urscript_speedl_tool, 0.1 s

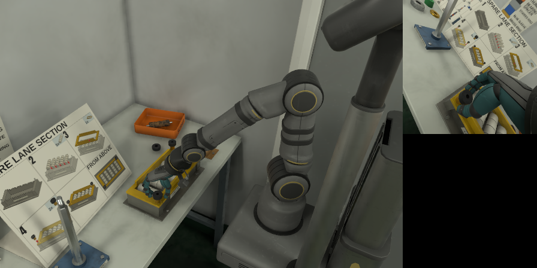R -112 728 701, 1 100 0, -98 1 19, 35, tips 13 15 105, 19 63 106, 5 63 105. Base. Camera 1582, 2 58 82, 100 -3 0

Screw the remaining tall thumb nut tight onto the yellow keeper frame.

speedl(in_tool([0.000, 0.004, -0.001, 0.02, -0.01, -0.61]), a=5)
rq_move(143)
set_thumb([0.000, 0.000, 0.000])
set_index([0.000, 0.000, 0.000])
set_middle([0.000, 0.000, 0.000])
set_base([0.000, 0.000, 0.00])
